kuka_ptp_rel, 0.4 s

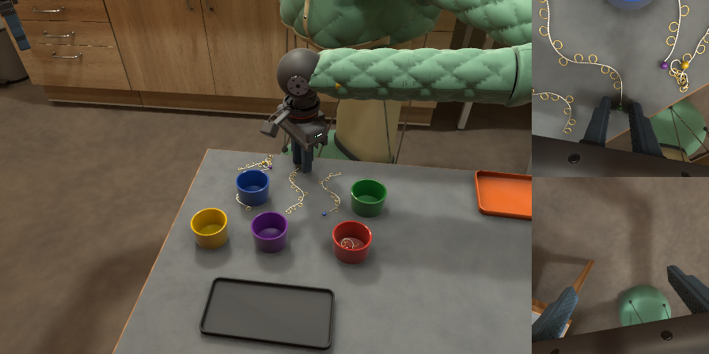R joints 101 16 -87 74 -82 98 -121, 886 50 253, 0 0 -100, 0 -100 0, 110. L joints -47 84 41 135 82 -88 41, 478 490 14, 0 0 -100, 0 -100 0, 24. Torso joints 538. Camera 861 1087 634, -33 -66 -68, -87 50 -7

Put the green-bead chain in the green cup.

L: PTP_REL {A1 0.03, A2 -0.02, A3 0.01, A4 -0.03, A5 0.12, A6 -0.09, A7 -0.05}
L: GRIP(4.4)
